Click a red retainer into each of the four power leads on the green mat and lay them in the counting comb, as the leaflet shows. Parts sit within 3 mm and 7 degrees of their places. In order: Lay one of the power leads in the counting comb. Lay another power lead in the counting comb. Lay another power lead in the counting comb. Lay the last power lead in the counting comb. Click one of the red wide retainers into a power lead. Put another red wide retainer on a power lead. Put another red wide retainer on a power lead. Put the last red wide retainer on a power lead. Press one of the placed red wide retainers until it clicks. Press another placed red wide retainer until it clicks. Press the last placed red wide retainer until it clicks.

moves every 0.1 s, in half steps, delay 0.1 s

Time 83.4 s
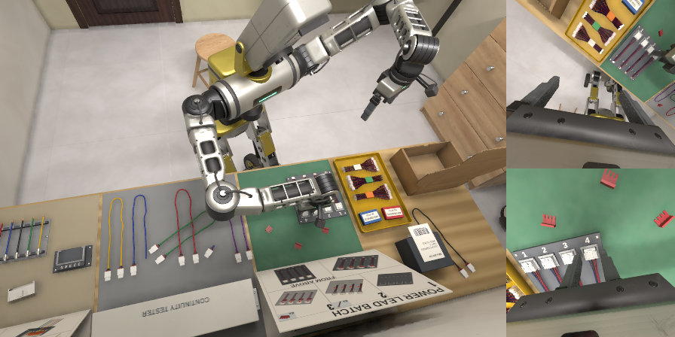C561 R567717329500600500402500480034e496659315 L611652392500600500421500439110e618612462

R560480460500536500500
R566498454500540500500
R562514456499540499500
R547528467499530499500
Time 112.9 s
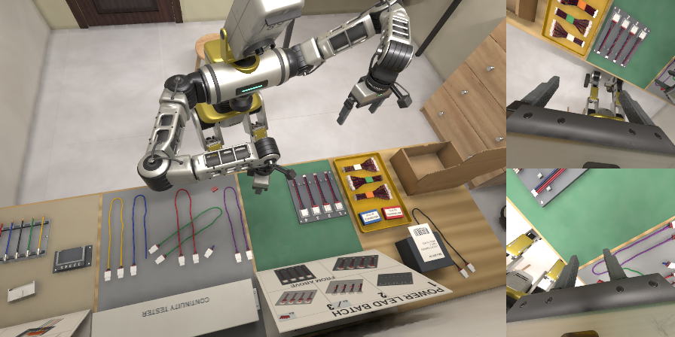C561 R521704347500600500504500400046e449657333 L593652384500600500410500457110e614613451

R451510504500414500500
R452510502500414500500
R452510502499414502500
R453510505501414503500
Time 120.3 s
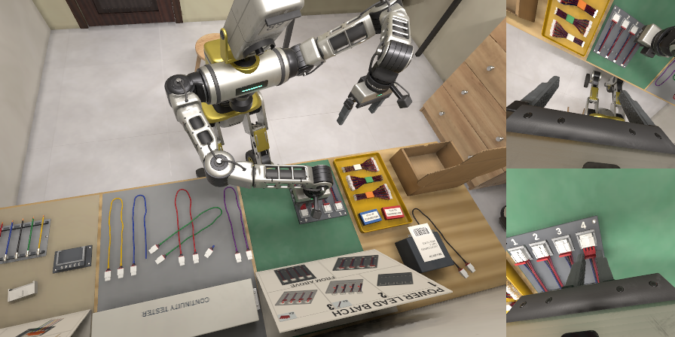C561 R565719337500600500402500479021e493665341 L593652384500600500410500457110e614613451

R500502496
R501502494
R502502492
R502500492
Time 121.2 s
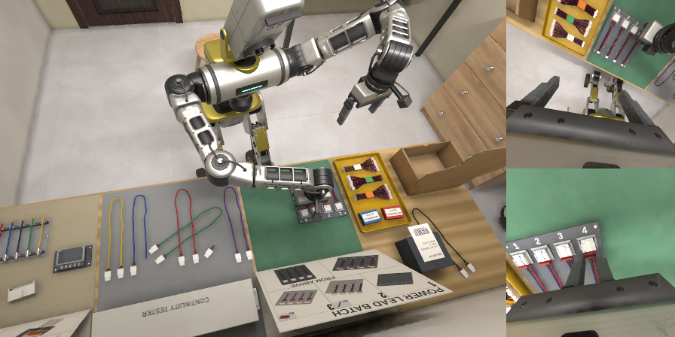C561 R565720335500600500402500478021e493665341 L593652384500600500410500457110e614613451

R504500486498500499500
R504500481
R505502480496500500500
R504502477
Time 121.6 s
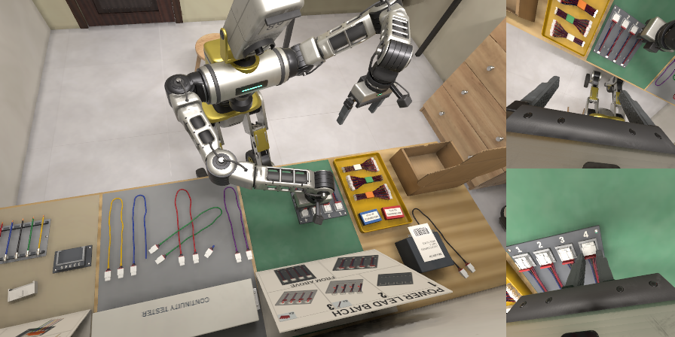C561 R566719333500600501402500478021e494665342 L593652384500600500410500457110e614613451

R504504477
R502506480
R500506493497502498500
R496506502498502499500
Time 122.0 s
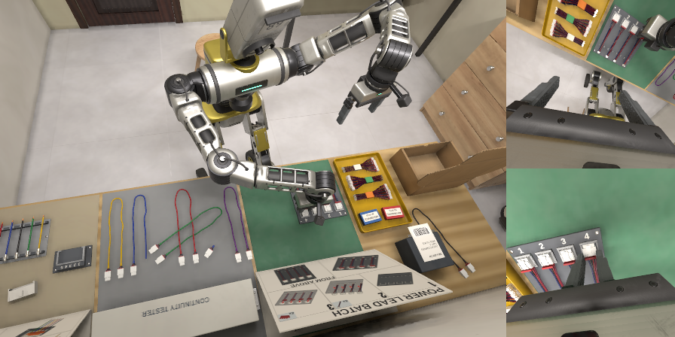C561 R566719332500600500403500478021e495665342 L593652384500600500410500457110e614613451

R496506507
R496504511
R497504510502500501500
hold
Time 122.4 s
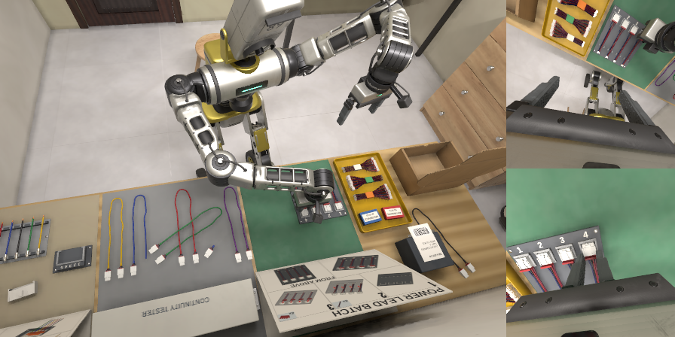C561 R565719333501600499402500479021e493665342 L593652384500600500410500457110e614613451

hold
R501502503
R500502500502500501513
hold
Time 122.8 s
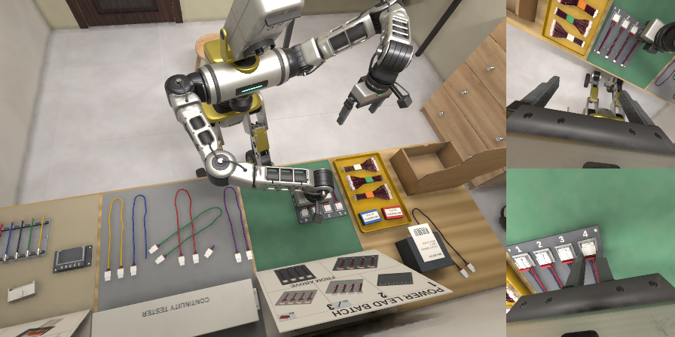C561 R565719333500600499402500479026e494665342 L593652384500600500410500457110e614613451

hold
hold
R500498500
R500488500
R500474500
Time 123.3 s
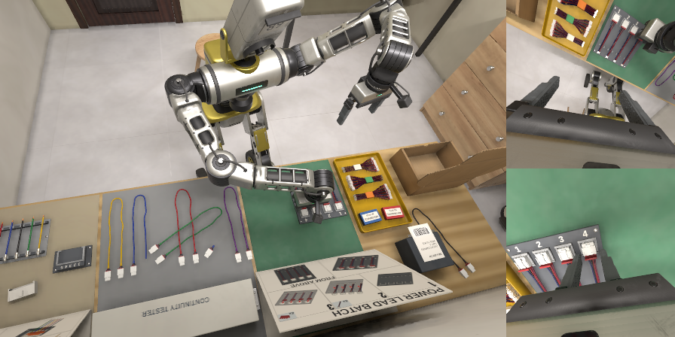C561 R565719333500600500402500479034e494665342 L593652384500600500410500457110e614613451

R500454500
R500438504500500500536e497462501
R497424512
R494418522
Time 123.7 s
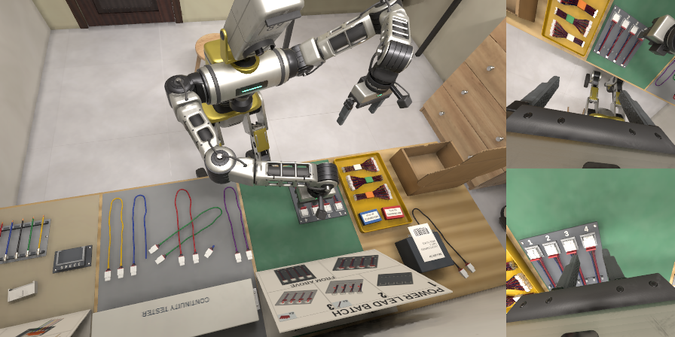C561 R565709334500600499402500479057e494660342 L593652384500600500410500457110e614613451

R492428530
R494446531
R495464525
R496476519
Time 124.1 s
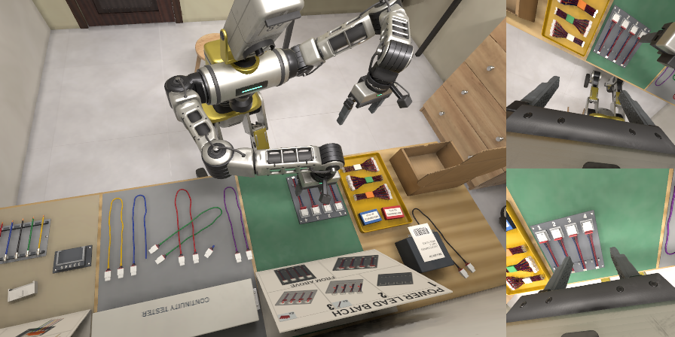C561 R564694341500600499402500478070e493652342 L593652384500600500410500457110e614613451

R497490510
hold
R500500500
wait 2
B503500505
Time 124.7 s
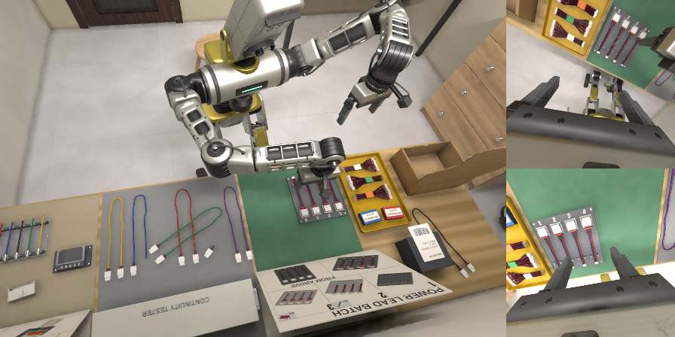C561 R564692342500600500402500479070e493652342 L593652384500600500410500457110e614613451

B510500519
R503502499 B519501537
R504502500 L503502499 B526501551
B529501556
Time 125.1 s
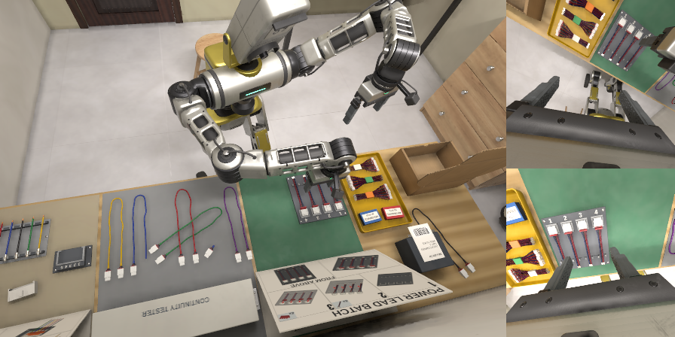C561 R573692342500600500404500471070e500652338 L599652386500600500413500450110e615613453

L502500501 B526501551
B519501537
B509501517
R497498500 L497498500
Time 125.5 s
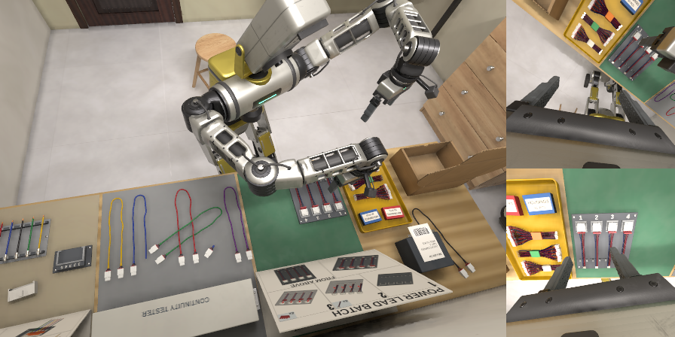C561 R592693344500600500409500459070e521652330 L612652391500600500421500439110e618613460

R496498499 L496498499
R499500499
hold
hold
hold
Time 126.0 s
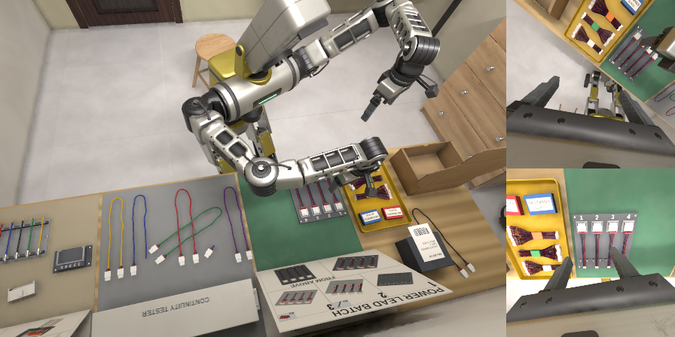C561 R591692344500600500409500459070e521652329 L611652391500600500420500439110e618613460

R497514500500504500460 Le503490503
R493530499500508500460
R489552498500512500460
R489568498500516500477
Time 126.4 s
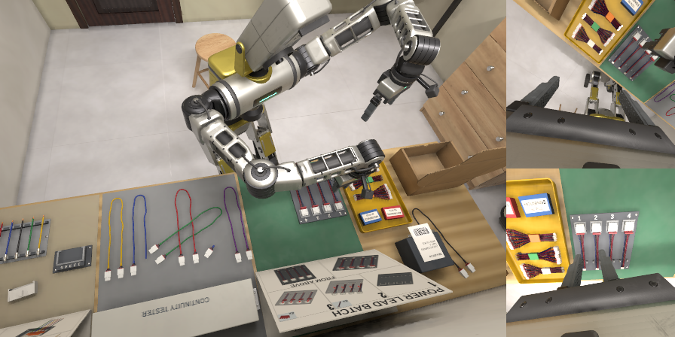C561 R590697343500600500407500463019e521652328 L611652391500600500420500439110e618612461

R486576498501518501500
R486576498500518500500
R486568498500516500500
R490554499500510500500
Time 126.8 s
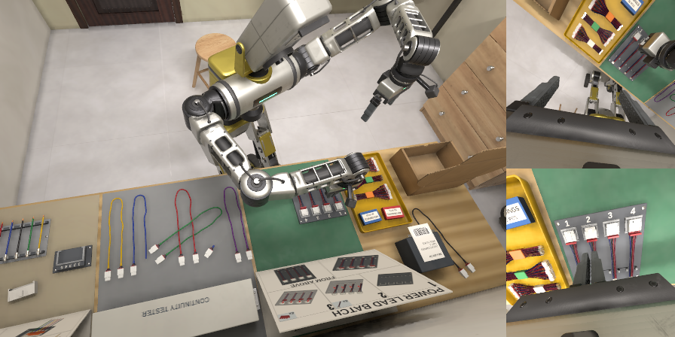C561 R587713343500600500403500475004e518661325 L611652391500600500420500439110e618612461

R496536499
R499522499500502500500e499502499
R501512493e500502500
R504506487e496502499
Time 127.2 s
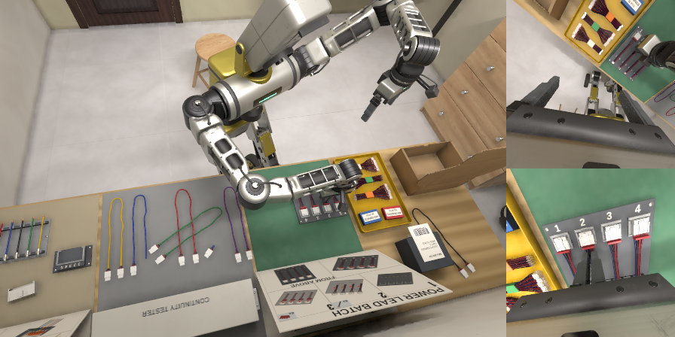C561 R586720343500600500402500478004e516665324 L611652391500600500420500439110e618612461

R505504483
R505502480
R505500480
R506502476
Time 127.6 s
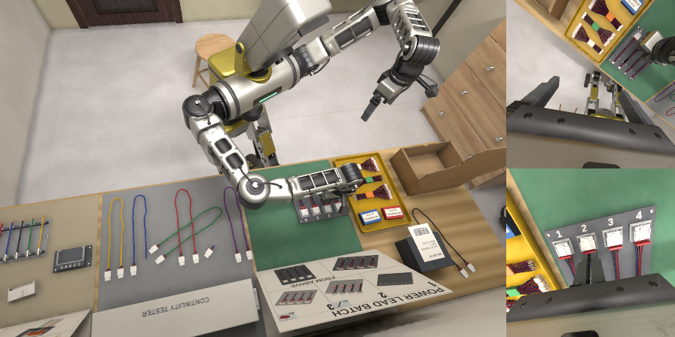C561 R587720340499600501402500478004e516666325 L611652391500600500420500439110e618612461

R506504476
R503504479
R501504493
R497502506494502497529
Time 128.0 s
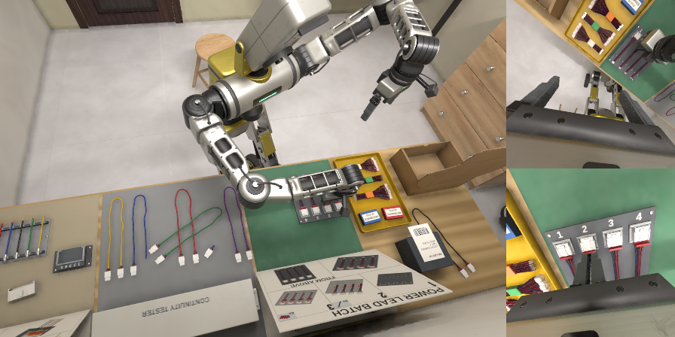C561 R587720340499600502402500478004e517666325 L611652391500600500420500439110e618612461

R496498510
R499490510499500499500
R501484501
R503482494
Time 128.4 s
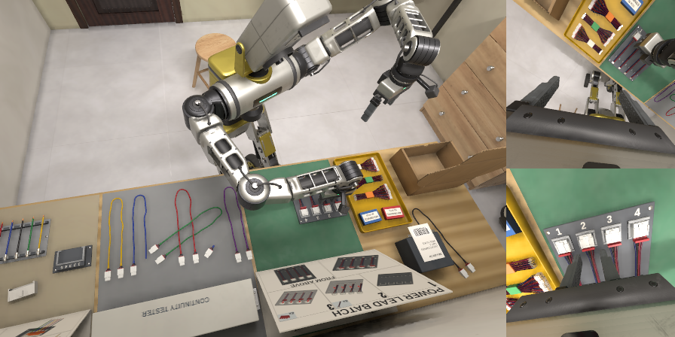C561 R586719342500600500402500479033e516665324 L611652391500600500420500439110e618612461

R503490484
R503500479
R502504486
hold
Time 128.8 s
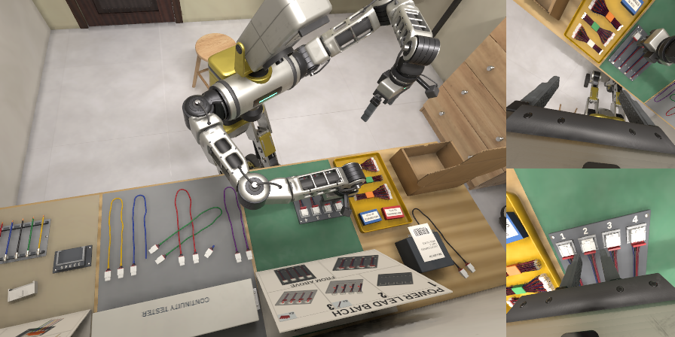C561 R587718338500600500402500479033e516664324 L611652391500600500420500439110e618612461

hold
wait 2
R500506500
R501512499
R501510499
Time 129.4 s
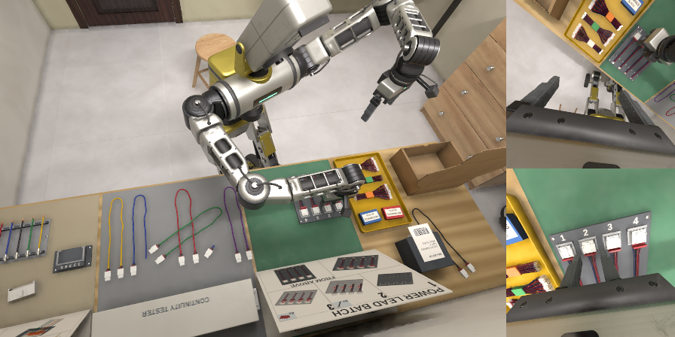C561 R587718338500600500402500479033e516665324 L611652391500600500420500439110e618612461

R500504500
hold
R500502500500500500466
hold
R500500500
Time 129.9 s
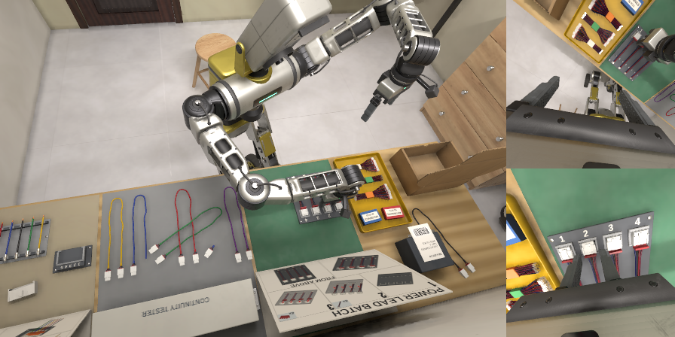C561 R587720338500600500402500479021e516665324 L611652391500600500420500439110e618612461

hold
R499500501
R497500506
R499500507
hold
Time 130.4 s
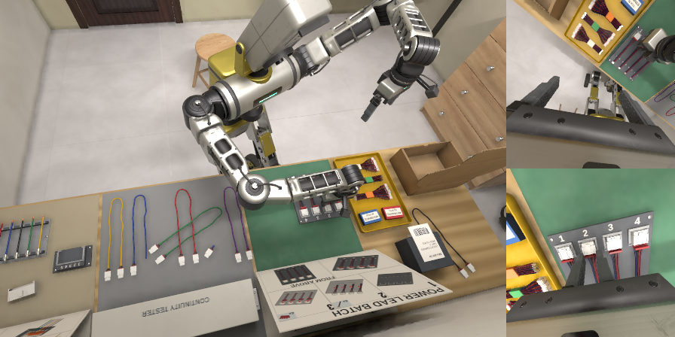C561 R587720338500600500402500479021e516665324 L611652391500600500420500439110e618612461

hold
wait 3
R501500501
R501500499501498501513
hold
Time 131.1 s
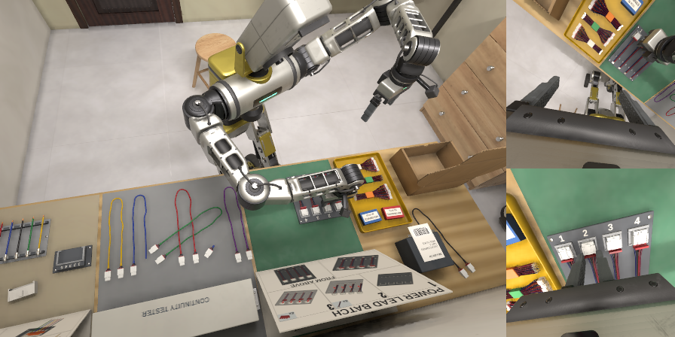C561 R587720338500600499402500479021e516665324 L611652391500600500420500439110e618612461

hold
hold
hold
R499492499
R494484500
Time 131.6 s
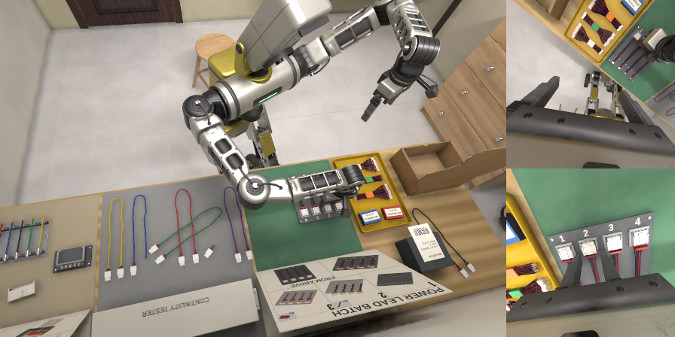C561 R587719338500600500402500478034e517665325 L611652391500600500420500439110e618612461

R475482504
R454488509500500500473e459488474
R445500510
R452512508
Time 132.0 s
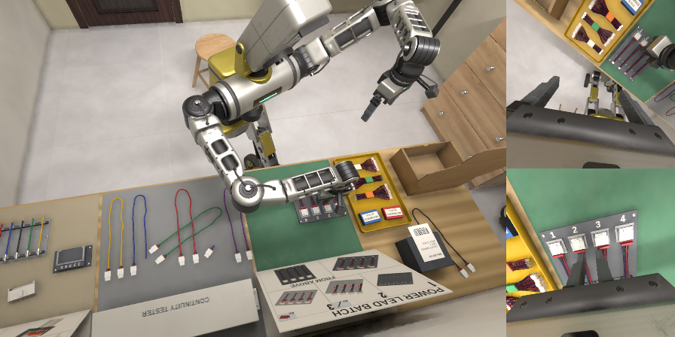C561 R579717340500600499402500478004e510663320 L611652391500600500420500439110e618612461

R472520507
R490520502
R500512494
R504506487
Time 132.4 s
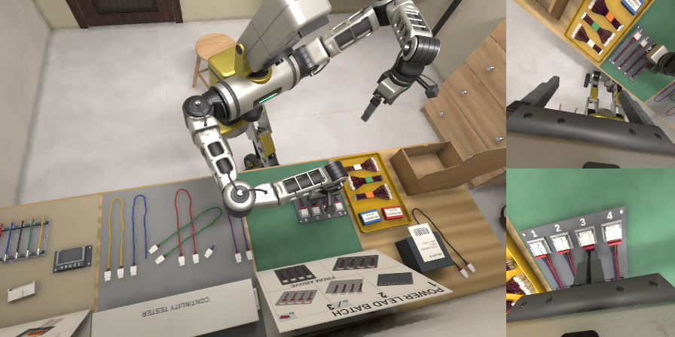C561 R575720340500600500402500478004e507665319 L611652391500600500420500439110e618612461

R503504481
R505502480
R505502480
R506502476499502499500
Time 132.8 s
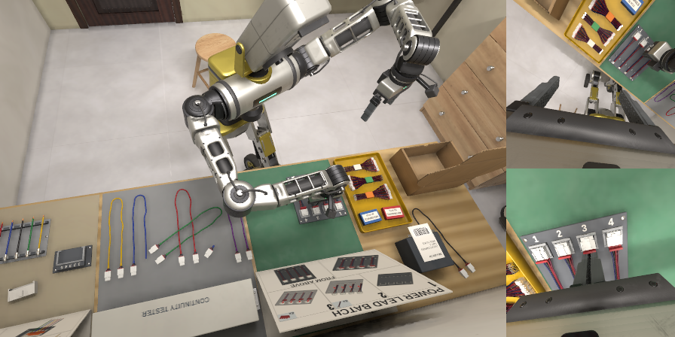C561 R576720338499600501403500477004e507666319 L611652391500600500420500439110e618612461

R504504474
R505504480
R501504493
R497504506496502499530
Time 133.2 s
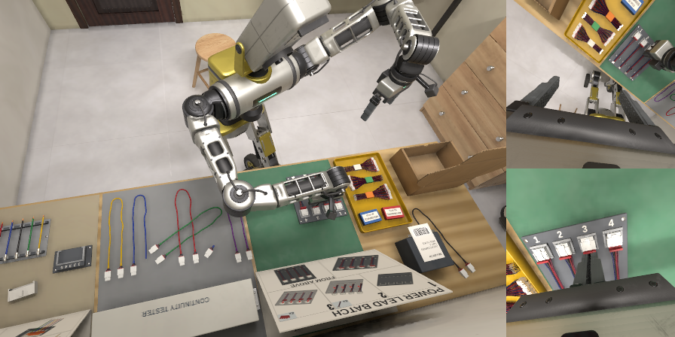C561 R576720338499600502402500478004e507666319 L611652391500600500420500439110e618612461

R496500510
R498492509
R501482501
R503482494
